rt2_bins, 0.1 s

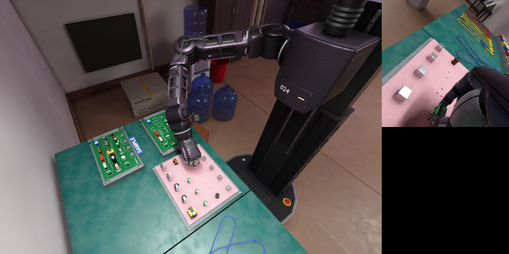R 450 -93 30, 0 0 -100, 5 100 0, 5, tips 13 26 104, 13 50 105, 5 37 59, -8 33 53, -17 33 48. Base. Camera 682 225 640, -39 -57 -73, -83 56 1

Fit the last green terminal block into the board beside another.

0 128 124 132 128 128 114 255 128 128 128 128 128 128 128 128 127 128 128 128 128 128 128 128 128 128
